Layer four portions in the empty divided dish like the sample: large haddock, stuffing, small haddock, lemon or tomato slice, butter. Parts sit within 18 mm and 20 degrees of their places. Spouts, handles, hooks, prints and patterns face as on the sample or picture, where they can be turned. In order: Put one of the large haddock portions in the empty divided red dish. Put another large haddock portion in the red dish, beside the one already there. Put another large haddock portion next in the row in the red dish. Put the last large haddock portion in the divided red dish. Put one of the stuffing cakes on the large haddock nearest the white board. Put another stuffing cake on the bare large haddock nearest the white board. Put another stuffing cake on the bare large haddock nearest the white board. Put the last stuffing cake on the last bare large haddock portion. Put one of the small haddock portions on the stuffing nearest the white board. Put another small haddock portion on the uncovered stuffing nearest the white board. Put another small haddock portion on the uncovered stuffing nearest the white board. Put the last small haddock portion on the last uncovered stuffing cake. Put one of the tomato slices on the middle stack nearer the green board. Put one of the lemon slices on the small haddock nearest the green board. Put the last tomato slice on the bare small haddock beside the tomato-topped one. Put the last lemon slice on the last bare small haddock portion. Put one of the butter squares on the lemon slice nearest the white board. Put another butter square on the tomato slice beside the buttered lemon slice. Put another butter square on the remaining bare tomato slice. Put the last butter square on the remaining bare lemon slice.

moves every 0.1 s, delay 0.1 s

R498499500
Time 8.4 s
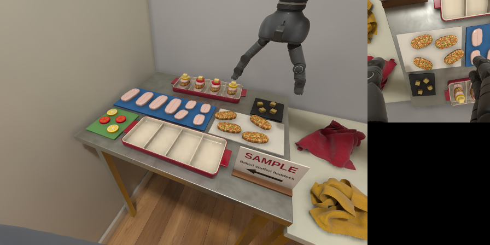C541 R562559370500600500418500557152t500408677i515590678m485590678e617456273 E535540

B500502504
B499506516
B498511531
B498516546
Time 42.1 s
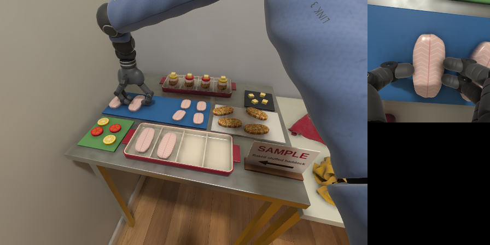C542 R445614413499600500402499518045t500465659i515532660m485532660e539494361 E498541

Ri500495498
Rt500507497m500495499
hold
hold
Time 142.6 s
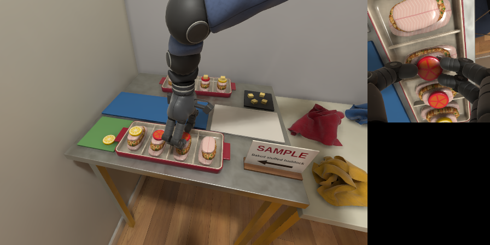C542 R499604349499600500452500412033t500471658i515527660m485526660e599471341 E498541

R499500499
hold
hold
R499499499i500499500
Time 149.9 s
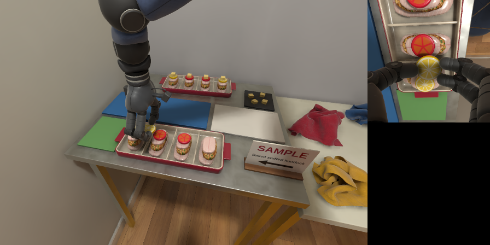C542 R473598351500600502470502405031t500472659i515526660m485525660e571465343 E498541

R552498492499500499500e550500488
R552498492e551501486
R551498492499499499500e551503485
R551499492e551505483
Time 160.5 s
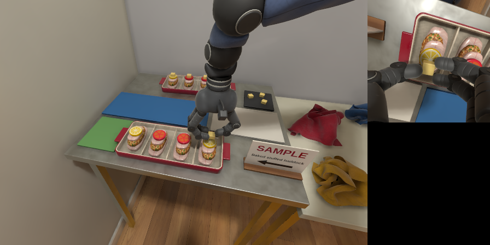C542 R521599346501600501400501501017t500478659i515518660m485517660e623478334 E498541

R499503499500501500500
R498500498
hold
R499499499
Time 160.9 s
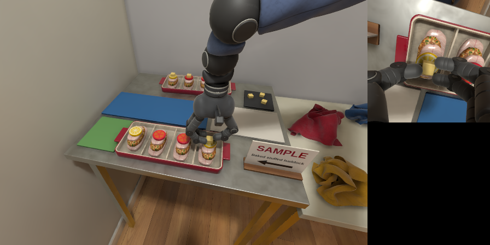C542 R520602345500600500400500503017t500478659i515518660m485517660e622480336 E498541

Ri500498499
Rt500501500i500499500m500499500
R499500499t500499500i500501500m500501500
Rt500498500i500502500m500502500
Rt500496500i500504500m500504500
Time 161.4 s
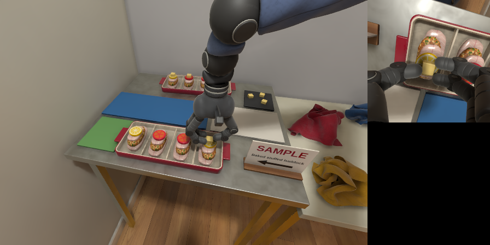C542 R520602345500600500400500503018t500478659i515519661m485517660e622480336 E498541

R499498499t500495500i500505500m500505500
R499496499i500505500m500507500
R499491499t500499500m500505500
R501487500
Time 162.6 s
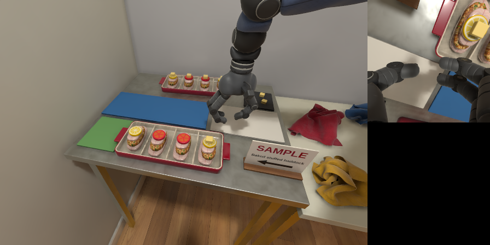C542 R541596366500600499401500487029t500473659i515525661m485525660e638483326 E498541

R535504535501484499500e516511494
R536505535501485499500e514510494
R536505535501485500500e512510495
R535505535501485500500e510509497
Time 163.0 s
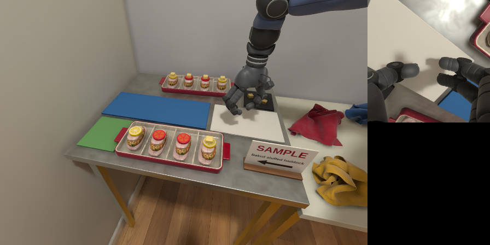C542 R557599381499600499406499466029t500473659i515525661m485525660e645487323 E498541

R536505536501485499500
R536505536502484499500
R535505535502484499500
R536505535501485499500e500505503
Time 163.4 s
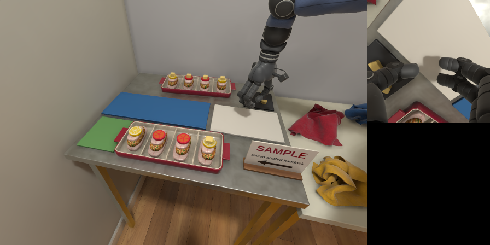C542 R573602397499600499417499445029t500473659i515525661m485525660e649491322 E498541

R536505535501485499500e498504505
R534506534501485499500e497504506
R529509530501486499500
R523512524501487499500
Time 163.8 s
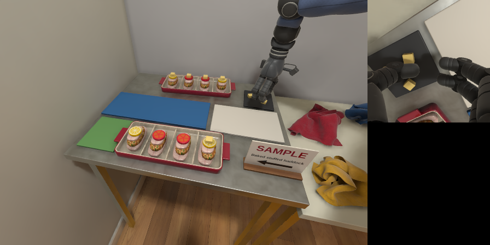C542 R588605412499600499431499428029t500473659i515525661m485525660e648492323 E498541

R514512515502489499500
R507511507502492499500
R501506501501496500500
hold
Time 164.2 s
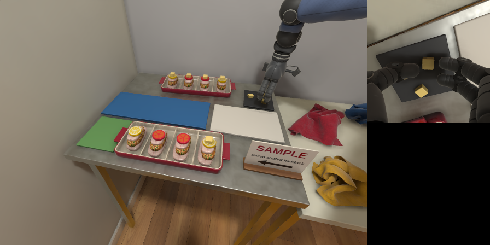C542 R594610418500600500442500419029t500473659i515525661m485525660e647495326 E498541

hold
hold
hold
hold
R499504499
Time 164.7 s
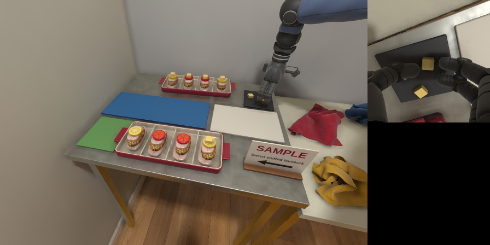C542 R594611418500600500442500419029t500473659i515525661m485525660e648495326 E498541

R499509499500499500500
R500510499
R500507499500499499500
R499503499
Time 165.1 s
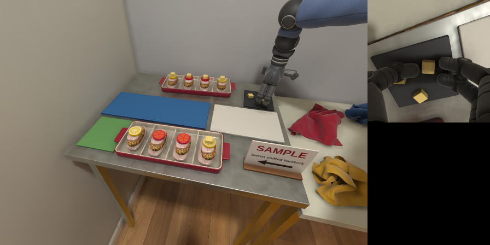C542 R594614418500600500443500418029t500473659i515525661m485525660e648497327 E498541

hold
hold
hold
Rt500507500i500494500m500495500
hold
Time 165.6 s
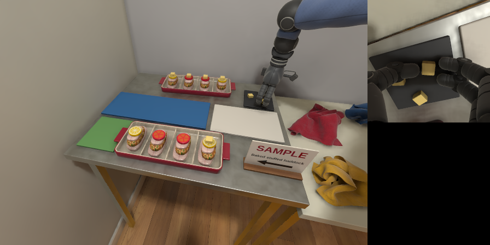C542 R594615418500600500443500418029t500473659i515525661m485525660e648497327 E498541

Ri500494499m500495500
Rt500503499i500494499m500495500
Rt500497499i500499499m500495500
Rt500499499i500499499m500500499
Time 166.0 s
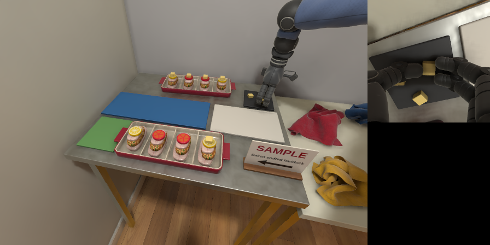C542 R594615418500600500443500418017t500479659i515519660m485519660e648497327 E498541

Rt500501499
Rt500503499i500498499m500500499
Ri500498500
hold
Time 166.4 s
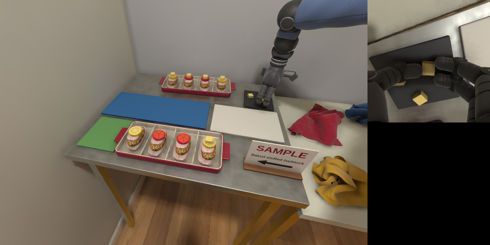C542 R594615418500600500443500418018t500478658i515519660m485519659e648497327 E498541

hold
R499495499
R498490498i500498499m500498500
R495482496e498492497
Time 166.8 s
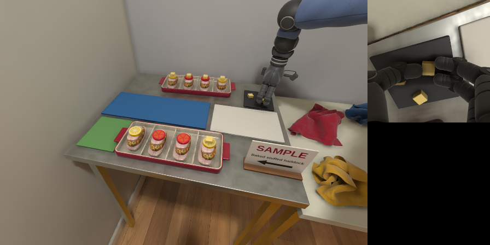C542 R594614418500600500443500418018t500479658i515518660m485519659e648497327 E498541

R489477492e497488495
R476476483500499500500
R465479475500497500500i500498499
R459486470500496500500
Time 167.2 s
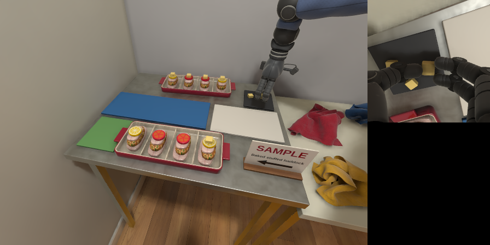C542 R587606413500600500444500417017t500479658i515518660m485518660e647492325 E498541

R458490469500496500500e494492500
R458493469499495500500e492492502
R457493469499495500500e491493504
R456494469499495501500e490494505
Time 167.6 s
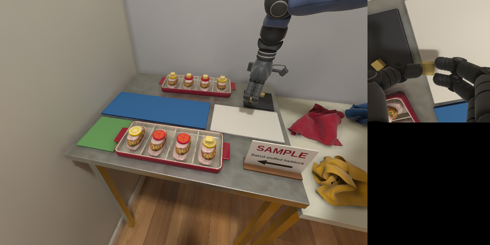C542 R570602400501600501450501414017t500478658i515518660m485518660e644488324 E498541

R456494469499494501500e489493505
R457494469499494501500e487493507
R457493469500494500500e486493508
R457493469500494500500e484492508
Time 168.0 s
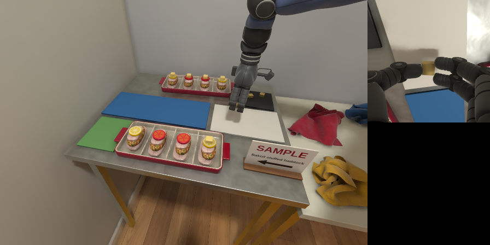C542 R551600387501600501457501410017t500478658i515518660m485518660e638484326 E498541

R456494468499494501500e482492509
R457494469499495501500e481492509
R457494469499495501500e479492510
R456493469499494501500e477492510
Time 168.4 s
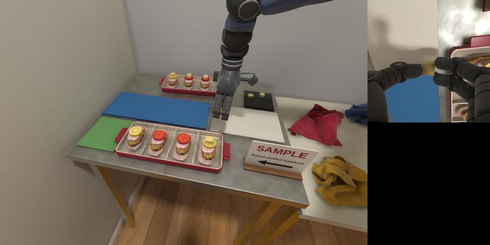C542 R533598374501600501465501407017t500478658i515518660m485518660e630479330 E498541

R457493469499494501500e475492510
R457494469500495500500e473492511
R457495469500495500500e471492511
R458498470499494501500e470494512
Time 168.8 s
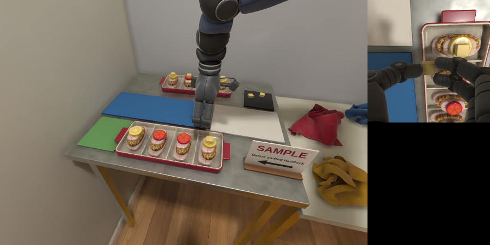C542 R515595360501600501472501404017t500479658i515518660m485518660e617473334 E498541

R461503472499495501500e471498513
R470510479499496501500e476503514
R480515486
R490513493500499501500
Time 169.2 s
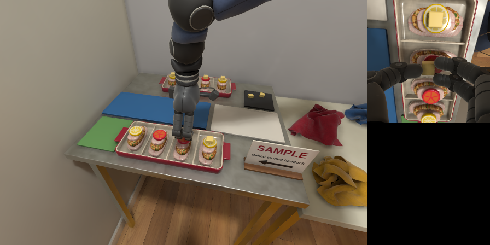C542 R501598350501600500479500402017t500479658i515518660m485518660e603471339 E498541

R496509497
hold
Rt500502500m500498499
R499499499
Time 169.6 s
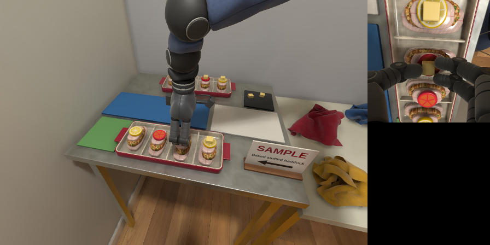C542 R500602349500600500479500402017t500479658i515518660m485518660e600473342 E498541

hold
hold
hold
Rt500501500
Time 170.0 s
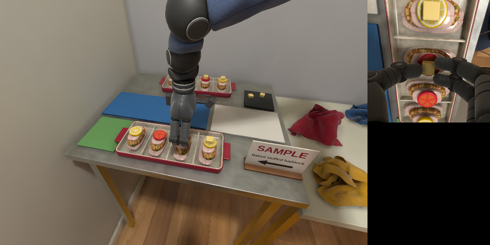C542 R500602349500600500479500402017t500479659i515518660m485518660e601473342 E498541

R499500499t500500499i500499500m500500501
Rt500498500i500502500m500502500
Rt500497500i500503500m500503500
R499498499t500496500i500505500m500504500
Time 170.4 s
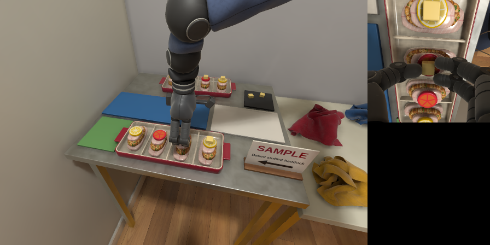C542 R500602349500600500479500402019t500477659i515519660m485519660e601473342 E498541

R499496499t500496500i500506500m500505500
R500491499m500504500
R501487501m500503500
R508484508
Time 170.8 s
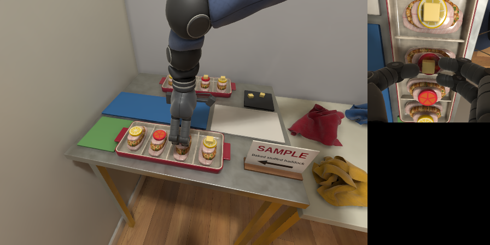C542 R500600349500600500479500402029t500473659i515525660m485524660e601473342 E498541

R518483517
R528488527500499500500e528501487
R534496532500498500500e528505489
R536501535500497499500
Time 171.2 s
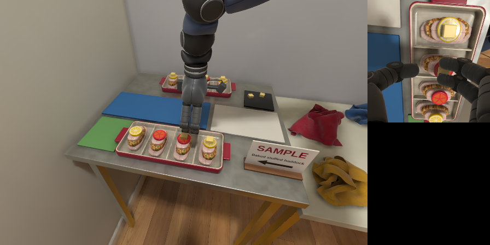C542 R509595358499600500481500402030t500473659i515525660m485525660e610472337 E498541

R536503535500497499500
R536505536500496499500
R536505536501496499500e521510494
R536504535501496500500e519508493
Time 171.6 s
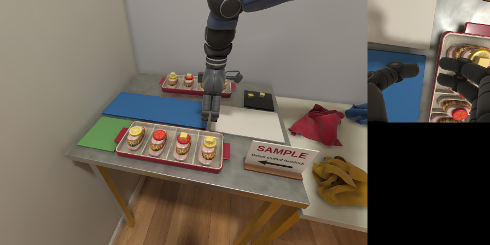C542 R525597374499600499486499401030t500473659i515525660m485525660e620476334 E498541

R536504535501496499500
R536504535501496499500
R536505535501496499500
R536504535501496499500e511508498
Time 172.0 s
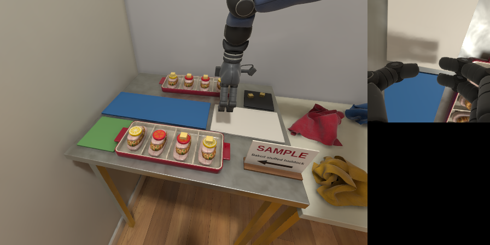C542 R541599390499600499492499400030t500473659i515525660m485525660e628480332 E498541

R536504535501495499500e508506499
R535504535501495499500e506507501
R535504536501496499500e505508502
R536504536501496500500e503508503
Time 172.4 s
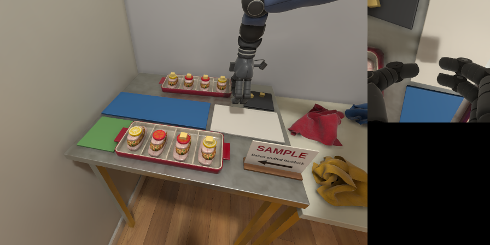C542 R557601405500600499499499400030t500473659i515525660m485525660e632482331 E498541

R536504535501496500500
R536505535502496499500
R534506535502496499500e505522512
R529509530501496499500e505524513
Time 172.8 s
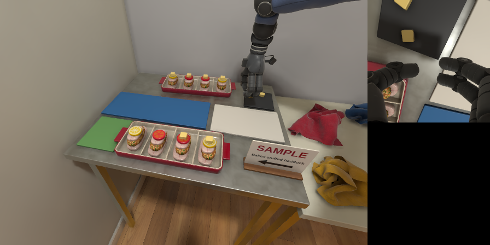C542 R573604421499600499505499400030t500473659i515525660m485525660e632485333 E498541

R524512523501496499500
R514512514501497499500
R506510506501498499500
R501506501
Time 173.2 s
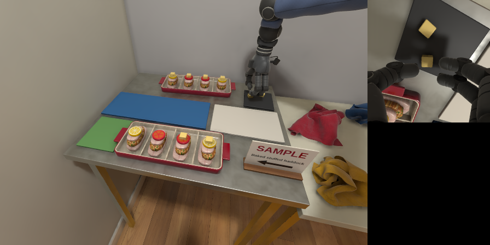C542 R582609430500600499510499400030t500473659i515525660m485525660e634493336 E498541

hold
hold
hold
hold
R499504499500499500500
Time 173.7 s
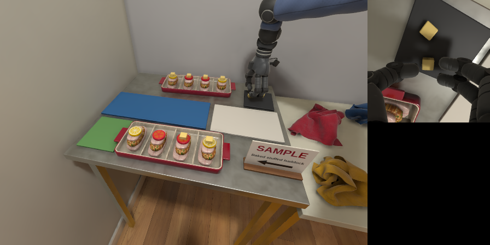C542 R582610430500600500510500401030t500473659i515525660m485525660e634494337 E498541

R499509499
R499510499500499500500
R499507499500499500500
R499503499
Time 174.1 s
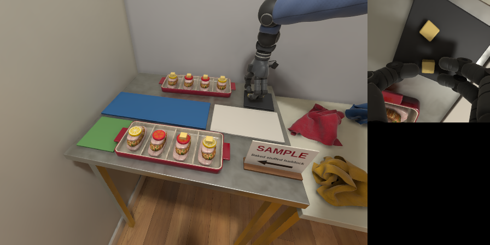C542 R582614430500600500512500401030t500473659i515525660m485525660e634495338 E498541

hold
hold
Rt500506500i500496500m500496500
Rt500507500i500490500m500495500
Ri500495500m500495500
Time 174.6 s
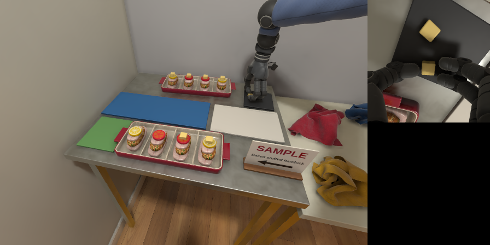C542 R582615430500600500512500401028t500474659i515525660m485525660e634496338 E498541

Rt500503500i500495500m500495500
Rt500497499i500501500m500495500
Rt500499499i500499500m500500499
Rt500501498i500498499m500500499
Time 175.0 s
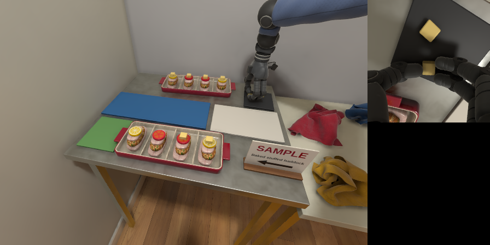C542 R582615430500600500512500401018t500478659i515519660m485519660e634496338 E498541

Rt500502499
Ri500498499m500499500
hold
hold
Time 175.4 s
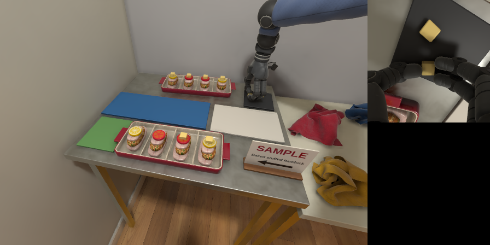C542 R582615430500600500512500401018t500478658i515518660m485519660e634496338 E498541

Rt500502500
hold
hold
R499495499i500498500m500498500
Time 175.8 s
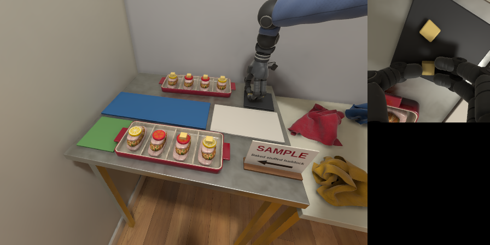C542 R582615430500600500512500401018t500478658i515518660m485519660e634496338 E498541

R498491498
R494483496
R489476491
R477475482e496487495
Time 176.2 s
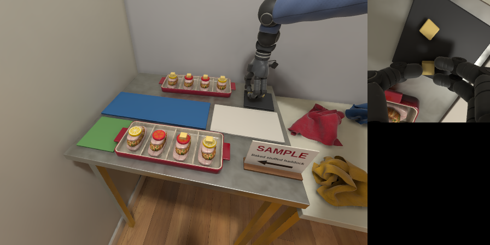C542 R581612430500600500512500401017t500478659i515518660m485518660e634494337 E498541

R465480474500501500500e495488496
R458486470500502500500e494492499
R457491469500503500500e494495501
R457494468499504500500t500502499i500497499m500498499
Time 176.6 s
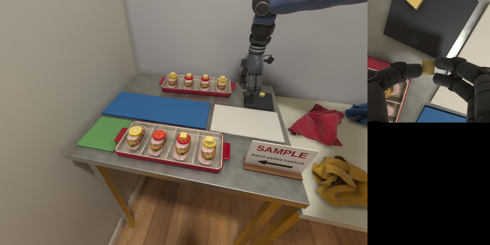C542 R568604420500600501511501401017t500478659i515518660m485518660e632489335 E498541

R458494468499504500500t500503499
R458494468499504500500
R457494468499504501500e489496505
R457494468500503501500e487495506
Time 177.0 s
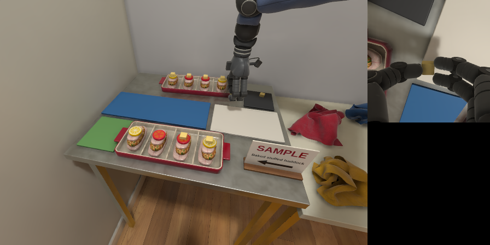C542 R550601407501600500505500400016t500479659i515517660m485518660e629486336 E498541

R457493468500503500500e486495507
R457494468499504500500e483496508
R457495468499504501500e482496508
R457494469499504501500
